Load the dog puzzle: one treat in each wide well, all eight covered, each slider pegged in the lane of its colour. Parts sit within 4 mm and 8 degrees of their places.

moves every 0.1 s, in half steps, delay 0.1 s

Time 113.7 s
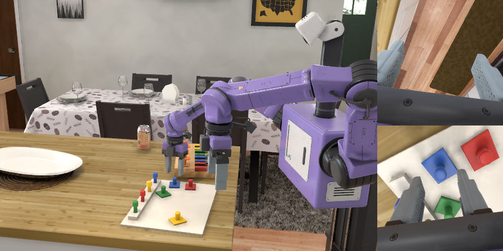C518 R488680646500600500590500456047e555600691 L520623504500600500513500401094e598552477

R500538500500500500493
R500550500
R500550500
R500536500
hold
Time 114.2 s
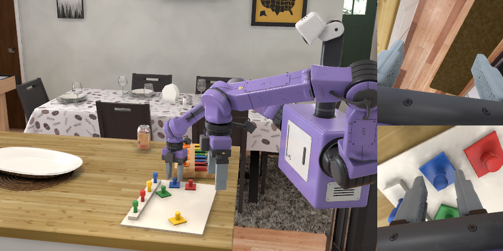C518 R488688646500600500590500456040e553602690 L520623504500600500513500401094e598552477

hold
R502502500500500500461
hold
hold
hold
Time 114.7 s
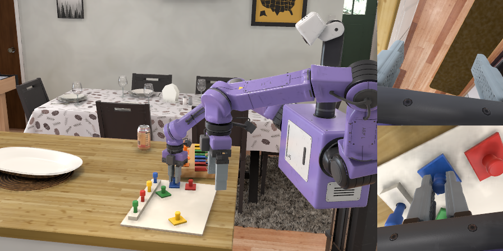C518 R489689646500600500590500456019e553602690 L520623503500600500513500401094e598552477

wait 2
R500494500
R500486500e504502503
R500472500e507500505
R500460502
R503446505500504500500
R508436510500510500500
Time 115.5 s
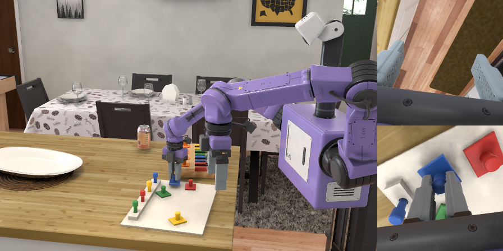C518 R488685647500600500590500456019e554602690 L520623503500600500513500401094e598552477

R517432519500518500500
R525432529500526500500
R533438541500534498500
R540448548500538498500
R547460555500542498500
